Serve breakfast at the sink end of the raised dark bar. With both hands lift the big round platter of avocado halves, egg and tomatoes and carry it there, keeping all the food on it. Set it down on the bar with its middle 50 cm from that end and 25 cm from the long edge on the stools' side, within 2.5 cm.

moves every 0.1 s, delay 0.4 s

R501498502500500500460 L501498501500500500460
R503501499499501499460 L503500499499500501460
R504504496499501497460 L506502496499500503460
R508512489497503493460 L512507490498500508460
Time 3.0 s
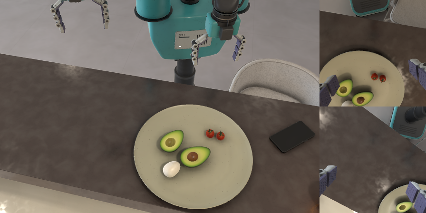C551 R443631432500600500599500515116e489550527 L543650417500600500599500515116e571557515

R511519481496505488460 L519512482496500512460
R514527474494507484460 L526516475495500516460
R516531469493508481460 L530519470494501518460
R517534467493509480468 L532520468493501520482
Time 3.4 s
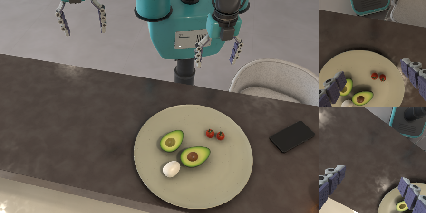C551 R444632430503600499599497514075e488551526 L544651416497600499599503515074e572557515

R517535467492509479500 L533520468493501520500
R517535467492509479500 L533520469493500520500
R517535468492509479500 L533521469493500520500
R517536467492509479500 L533522469493500521500
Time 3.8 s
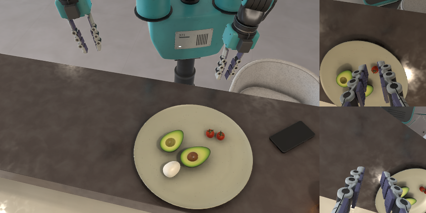C551 R448641422519598493598482507028e485552520 L551656408481598495597519514019e575558511

R517536467492509479500 L533522468493501521500
R516536467492509479500 L533522468493501521500
R516536468493509479500 L532523469493501520500
R516537469493509479500 L532524470493500520500
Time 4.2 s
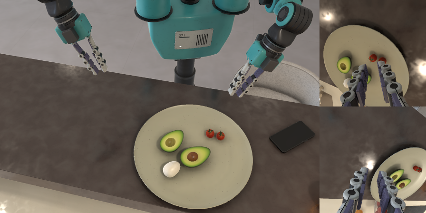C551 R453653411540590482592460500019e478555509 L561663397459591488590542511019e582563503

R516537469493509479500 L531525470494500520500
R517537469492509479500 L530525470494500521500
R517537470492509479500 L529527469494501521500
R517536471492509480500 L527528470493501520500
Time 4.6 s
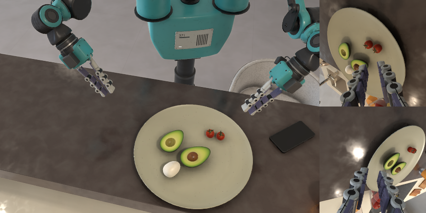C551 R458665400557576470579439496019e469562496 L572671386439578482578562506019e591572490

R515535474493508481500 L524528473493501519500
R513529479494507484500 L519524478494500516500
R510522485496505488500 L513518484496500512500
R507513492497503492500 L508511491498500507500
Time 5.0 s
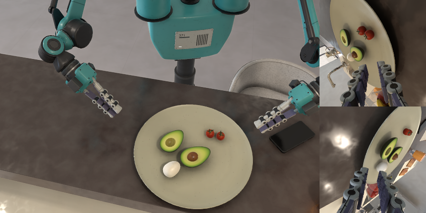C551 R463678389569558458562422494019e460574483 L581680376423560478561579501019e602588478

R504506497 L504505497499500504500
L502501500
hold
hold
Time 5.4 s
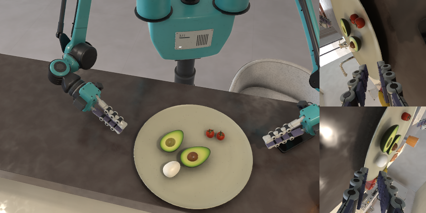C551 R468688382575542449546411495019e454590472 L587688368414544475546589496019e610610470

hold
hold
R501497501 L501497502
R501496501
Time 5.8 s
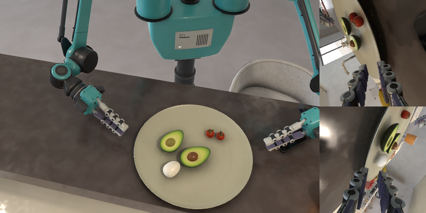C551 R468689381575540448545411496019e454591471 L587689367413542475545589495019e611612469

hold
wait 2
R501499501
R501502501 L499502501
R503507500 L498506500
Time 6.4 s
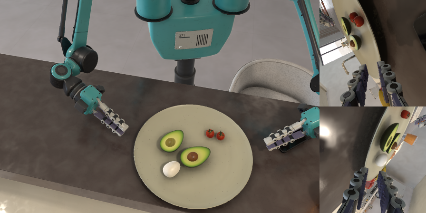C551 R468689381575540448545411496019e454591471 L587689368413542475545589496019e611612469

R507513497 L493512498
R511517493500501501500 L488516496
R515517490 L483517495499499500500
R517514489 L480514495
R517510490 L480511496
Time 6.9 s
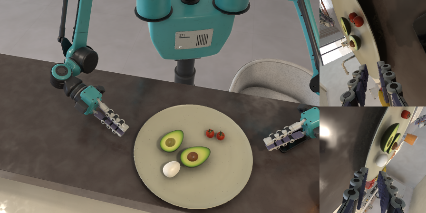C551 R468690381575540448545411496019e454593470 L587690367413542475545589495019e610613469

R517508491 L482508496500500499500
R516506491 L484507497
R515506491 L485506497
R513505493 L486506497500500500500
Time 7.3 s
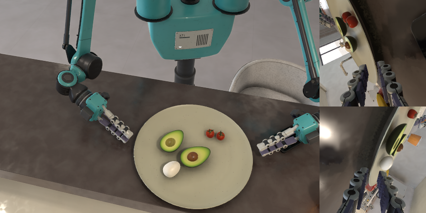C551 R472696378575541448545411496019e455596467 L582695366413542474545589495019e609616467

R511504495 L489504498
L493502499
R504500499
L499499501
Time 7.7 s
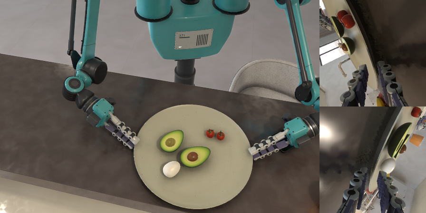C551 R477698374575541448546411496019e457599464 L576698364413543474546589495019e606618466

hold
hold
hold
R501498501500500500481 L501498501500500500481
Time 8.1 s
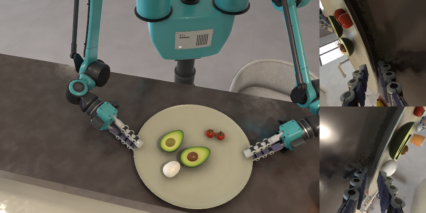C551 R480700373575541448546411495019e459600463 L573700363413543474545589495019e604619465

hold
hold
hold
hold
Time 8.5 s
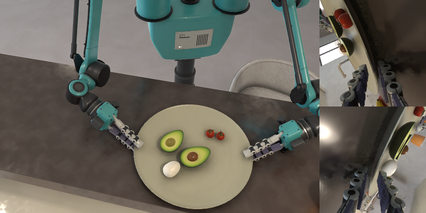C551 R480700373575541448546411495019e459600463 L573700363413543474545589495019e604619465

hold
hold
hold
R500499501501500499500
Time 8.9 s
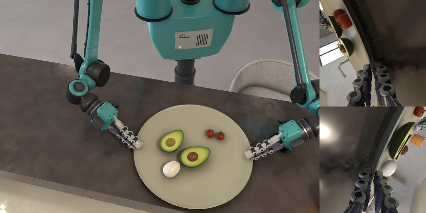C551 R480700373575541448546411496005e459600463 L573700363414543474546589494005e604619465

hold
hold
L501497502
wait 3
R500496502 L501494501
R500492502 L501491501
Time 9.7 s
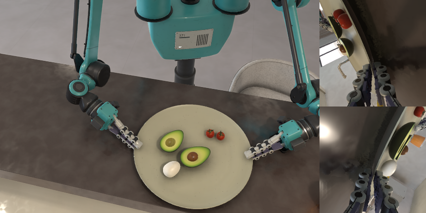C551 R480700373575541448546411496005e459600463 L573700363414543474546589494005e604619465

R500486502 L501485501
R500479502 L501479502
R501472502 L502472503
R501468503 L502469504
R501467503 L502468503
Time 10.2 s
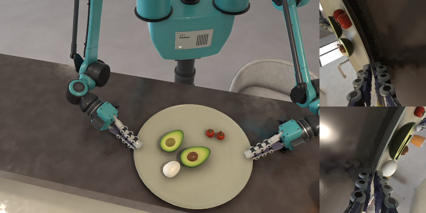C551 R480700372575542448547412496005e459599463 L573699363414544475547588495005e604617465

R500470502 L502471502
R500476502 L502476502
R500482502 L502482502
R500488502 L502488502
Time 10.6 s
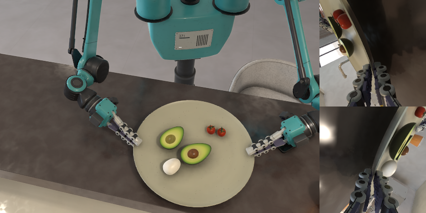C551 R480692372575542449547412495005e461592467 L573692363414545475547588495005e604611467

hold
hold
hold
R497496504 L498496503
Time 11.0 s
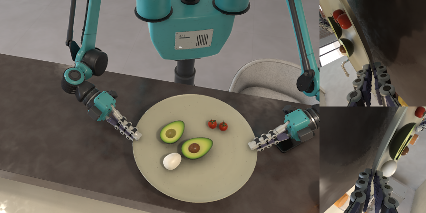C551 R480686372575542449547412495005e462588469 L573685363414544475547588495005e603607468

R492496507 L493496505
R485495511499502499500 L486496507500500502500
R479495514 L479496508500501502500
R471495517499503498500 L472496510
R464496520500503498500 L465496512500502502500
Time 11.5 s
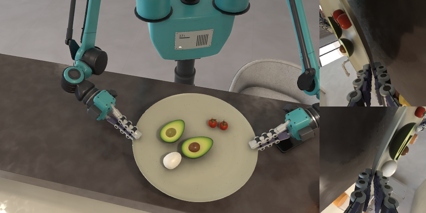C551 R480685372575542449547412495005e461588469 L573685363414544475547588495005e603607468

R457496524500504498500 L456496514500502502500
R450496528499505498500 L450496516500503502500
R445496531499505498500 L444496517500503502500
R442496532499505498500 L441496518500504502500
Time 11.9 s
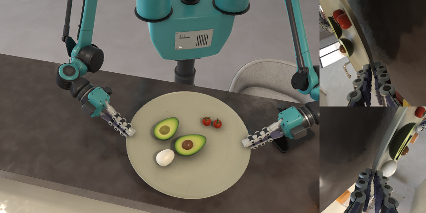C551 R473685376574542447547412495005e457588472 L565685365413544476547588494005e599604469

R440496533499505498500 L439496519500504502500
R440496533499506498500 L438496519500504502500
R440496533499506498500 L438497519500504502500
R440495533499505498500 L438496519500504502500
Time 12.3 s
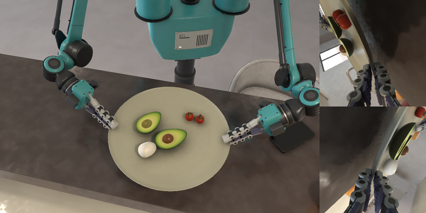C551 R459685383572542445546412493005e452587476 L551685369413544479546588493005e593601469

R440495533499505498500 L438496519500504502500
R440495533499505498500 L437496519500504502500
R440496534499506498500 L437497519500504502500
R440496533499506498500 L437497519500504502500
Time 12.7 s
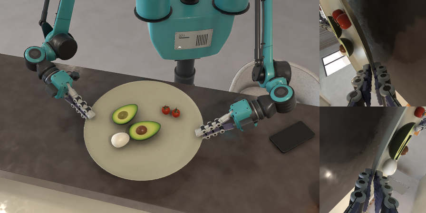C551 R437685394569542441545411490005e441589484 L528685375412544484546588490005e581598470

R440498533499506498500 L437498519500504502500
R440499533499506498500 L437500519501504502500
R443503532499506498500 L440504518501504502500
R447507530 L444508517501504502500
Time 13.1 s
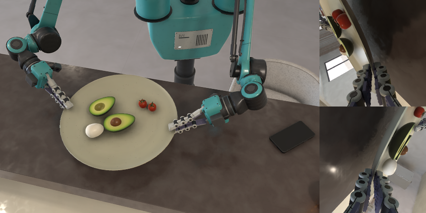C551 R417685404566542438545411488005e432592491 L507685380411544488545588488005e572597471

R455513526498505499500 L453513515500503501500
R464517521498504499500 L462518512500502501500
R475520515 L474521509
R485520510 L485522506501501502500
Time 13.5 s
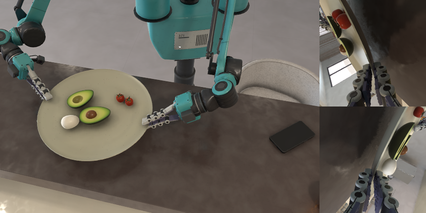C551 R399686413564541435544411486005e426595495 L489686385411544492545588486005e564598471

R493517506499502499500 L494518504
R498513504 L499514503
R500509503 L501509503
R500506503 L502506502
